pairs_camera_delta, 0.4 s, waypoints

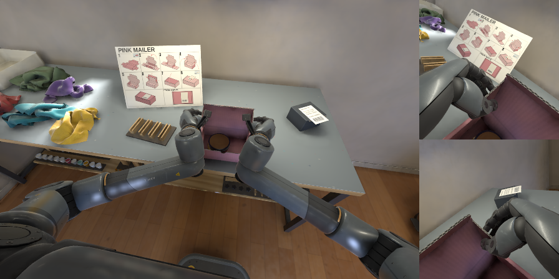R 162 -63 637, -29 -27 92, 94 -27 22, 10, tips 17 34 123, 25 62 125, 6 60 124, -14 43 56. L -28 -86 655, 53 -17 83, 78 49 -39, 14, tips 17 -33 123, 25 -65 124, 6 -62 124, -13 -40 65. Base. Head 10 50. Camera 608, 0 -64 -77

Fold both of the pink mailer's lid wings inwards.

R: position x=-2 y=+2 z=+0 rotation rx=-0.1 ry=-0.2 rz=-0.3 grip=-3 thumb thumb_x=+0 thumb_y=+0 thumb_z=+0 index index_x=+0 index_y=-6 index_z=-2 middle middle_x=+0 middle_y=+0 middle_z=+0 ring ring_x=+0 ring_y=+0 ring_z=+0 | L: position x=+1 y=+2 z=+0 grip=-2 thumb thumb_x=+0 thumb_y=+1 thumb_z=+1 index index_x=-1 index_y=+7 index_z=-1 middle middle_x=+0 middle_y=+0 middle_z=+0 ring ring_x=+0 ring_y=+0 ring_z=+2 | base forward=+0 left=+0 turn_left=+0.0
